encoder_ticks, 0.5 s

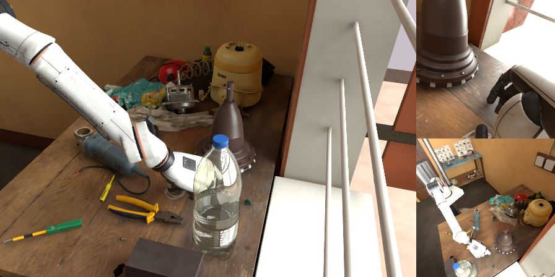R joints 23 63 70 55 31 -70, 818 -172 759, 4 31 -95, 99 -12 0, 29, tips 24 32 155, 24 101 156, 9 62 105, -14 57 93, -30 56 84. Torso joints 534. Base. Camera 711 -999 1511, 14 81 -56, 99 -15 3
2305,2764,2840,2669,2401,1253,29,24,32,155,24,101,156,9,62,105,-14,57,93,-30,56,84,534,0,0,2048

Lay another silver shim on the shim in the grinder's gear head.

2303,2779,2812,2636,2408,1287,29,24,32,155,24,101,156,9,62,105,-14,57,93,-30,56,84,534,0,0,2048
